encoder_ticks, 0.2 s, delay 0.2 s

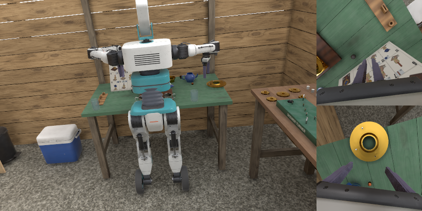R joints 79 59 -91 64 -90 78 118, 515 -490 840, 0 1 -100, -92 40 1, 121. L joints 89 46 -96 79 91 -84 3, 539 300 898, -1 0 -100, 51 86 -1, 19. Torso joints 373. Base. Camera -1606 -114 1619, 89 4 -45, 0 -100 -10
2945,2721,1011,2776,1023,2937,3396,121,3063,2566,955,2948,3084,1096,2084,19,373,0,0,2048

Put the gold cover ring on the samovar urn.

2912,2679,1019,2625,1039,2907,3422,121,3061,2566,955,2949,3081,1100,2087,19,373,0,0,2048
